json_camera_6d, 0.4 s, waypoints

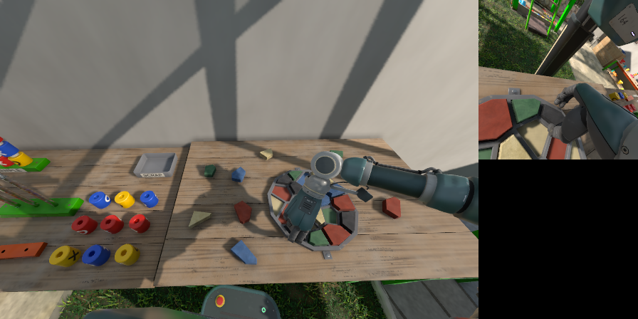R 183 215 495, 0 68 74, -58 60 -55, 42, tips 15 19 124, 23 76 125, 7 77 126, -10 42 57, -22 41 52. Base. Camera 551, 0 -67 -74
{"arm": {"position": [0.183, 0.215, 0.495], "rotation": [0.817, 0.422, -0.393, -0.576, 0.604, -0.551], "gripper": 0.042, "thumb": [0.015, 0.019, 0.124], "index": [0.023, 0.076, 0.125], "middle": [0.007, 0.077, 0.126], "ring": [-0.010, 0.042, 0.057], "little": [-0.022, 0.041, 0.052]}, "base": [0.000, 0.000, 0.000]}

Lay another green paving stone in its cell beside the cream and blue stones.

{"arm": {"position": [0.201, 0.179, 0.490], "rotation": [0.704, 0.524, -0.480, -0.710, 0.521, -0.473], "gripper": 0.054, "thumb": [0.015, 0.012, 0.124], "index": [0.024, 0.082, 0.125], "middle": [0.006, 0.082, 0.125], "ring": [-0.010, 0.041, 0.064], "little": [-0.022, 0.040, 0.057]}, "base": [0.000, 0.000, 0.000]}
